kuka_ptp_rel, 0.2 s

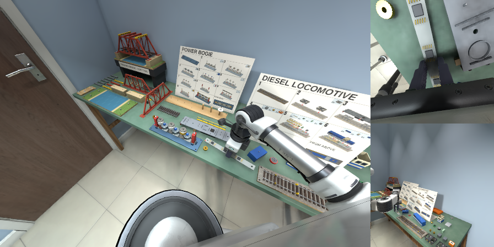R joints 115 94 -86 130 -84 91 -24, 476 -281 17, 0 1 -100, 62 -78 -1, 23. Torso joints 523. Base. Camera 247 -19 514, 66 -16 -73, -23 -97 0

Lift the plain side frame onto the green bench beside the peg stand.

PTP_REL {A1 -0.04, A2 -0.14, A3 -0.37, A4 0.00, A5 -0.34, A6 -0.19, A7 0.01}
GRIP(0.0)
